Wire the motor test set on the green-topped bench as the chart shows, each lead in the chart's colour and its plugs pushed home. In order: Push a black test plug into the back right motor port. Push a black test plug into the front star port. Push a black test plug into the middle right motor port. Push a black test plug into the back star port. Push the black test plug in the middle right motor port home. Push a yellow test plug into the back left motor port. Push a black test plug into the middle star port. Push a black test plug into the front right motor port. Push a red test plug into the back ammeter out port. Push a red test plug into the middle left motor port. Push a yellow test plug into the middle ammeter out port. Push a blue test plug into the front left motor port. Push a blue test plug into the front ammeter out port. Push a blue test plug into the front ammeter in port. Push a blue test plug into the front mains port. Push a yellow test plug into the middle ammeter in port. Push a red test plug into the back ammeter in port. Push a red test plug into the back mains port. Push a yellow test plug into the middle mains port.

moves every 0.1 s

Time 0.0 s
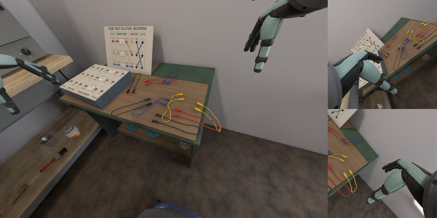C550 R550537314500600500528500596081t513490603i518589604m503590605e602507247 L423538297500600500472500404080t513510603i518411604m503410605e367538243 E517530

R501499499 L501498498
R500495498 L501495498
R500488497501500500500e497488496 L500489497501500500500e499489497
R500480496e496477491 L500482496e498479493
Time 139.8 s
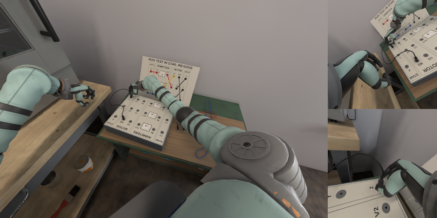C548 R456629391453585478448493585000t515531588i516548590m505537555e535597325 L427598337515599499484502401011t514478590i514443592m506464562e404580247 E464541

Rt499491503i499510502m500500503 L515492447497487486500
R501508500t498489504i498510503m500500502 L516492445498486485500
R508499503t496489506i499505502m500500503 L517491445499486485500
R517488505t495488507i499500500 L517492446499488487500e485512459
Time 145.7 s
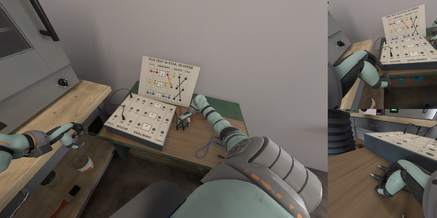C548 R547653345504580440400500493001t515528589i515548591m505537560e586606306 L441600295547588508518500402011t514478590i514443592m506464562e393596211 E464541

Rm500500497
hold
Rm500500497
hold
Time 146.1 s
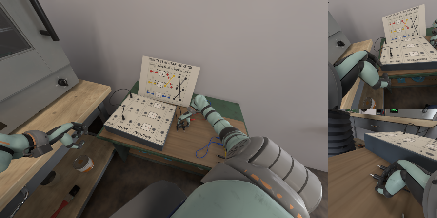C548 R547653345504580440400500493001t515529589i516548591m506537557e586606306 L441600295547588508518500402011t514478590i514443592m506464562e393596210 E464541

hold
Rm500500498
hold
hold
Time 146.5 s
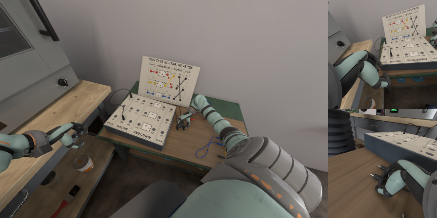C548 R547653345504580440400500493001t515529589i516548591m506537554e586606306 L441600295547588508518500402011t514478590i514443592m506464562e393596210 E464541

Rm500501498
hold
hold
hold
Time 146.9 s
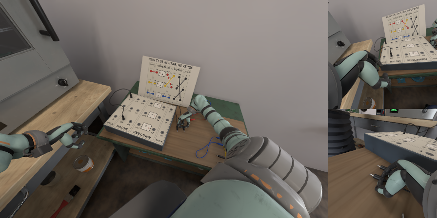C548 R547653345504580440400500493002t515529589i516548591m506538553e586606306 L441600295547588508518500402011t514478590i514443592m506464562e393596210 E464541

R501488500501500500500
R499474500502500500500
R490463501507500501500t501508497i502492496
R481456502512500501500t501509496i502491495e510494498
